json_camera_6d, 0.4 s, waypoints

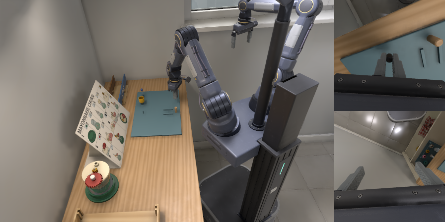R 440 -404 1449, 7 76 65, -86 37 -34, 110. L 57 -94 1562, 6 76 65, -43 61 -67, 13. Base. Camera 1001, -7 -76 -65
{"right": {"position": [0.440, -0.404, 1.449], "rotation": [0.499, 0.536, -0.681, -0.864, 0.369, -0.343], "gripper": 0.110}, "left": {"position": [0.057, -0.094, 1.562], "rotation": [0.899, 0.239, -0.366, -0.433, 0.607, -0.666], "gripper": 0.013}, "base": [0.000, 0.000, 0.000]}

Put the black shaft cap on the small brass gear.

{"right": {"position": [0.439, -0.404, 1.448], "rotation": [0.499, 0.536, -0.681, -0.864, 0.370, -0.342], "gripper": 0.110}, "left": {"position": [-0.021, -0.048, 1.439], "rotation": [0.957, 0.130, -0.258, -0.280, 0.637, -0.718], "gripper": 0.000}, "base": [0.000, 0.000, 0.000]}
